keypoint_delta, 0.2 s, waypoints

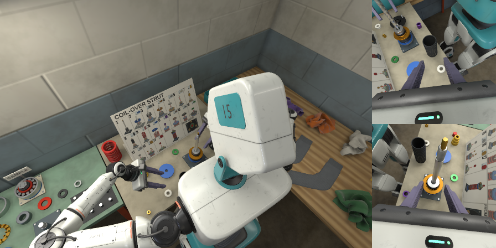R 106 917 571, -44 82 -36, -63 0 77, 62. L -101 917 349, 63 76 14, 22 0 -98, 58. Base. Camera 1856, 2 80 61, 100 -2 0

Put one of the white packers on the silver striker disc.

R513492509490502504500502511 L498543486491508498492507499
